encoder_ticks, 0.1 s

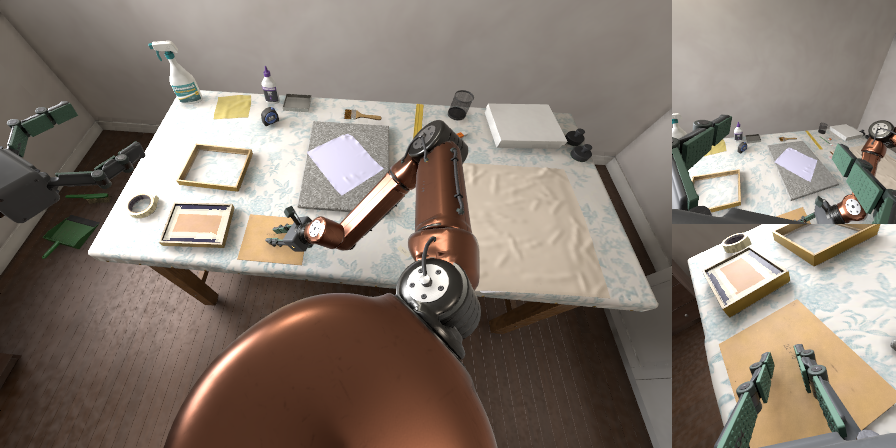R joints 63 66 -112 119 -19 -41 -69, 543 -180 33, 67 32 -67, 42 -91 0, 34. L joints 61 52 -24 100 -75 46 -27, 586 8 577, 37 -92 -14, -92 -36 -13, 138. Torso joints 492. Camera 50 -43 916, 39 -32 -86, -64 -77 0
2766,2804,772,3399,1831,1581,1265,34,2740,2635,1780,3187,1193,2576,1738,138,492

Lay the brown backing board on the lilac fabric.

2751,2793,776,3384,1819,1580,1272,34,2740,2635,1780,3187,1193,2576,1737,138,492
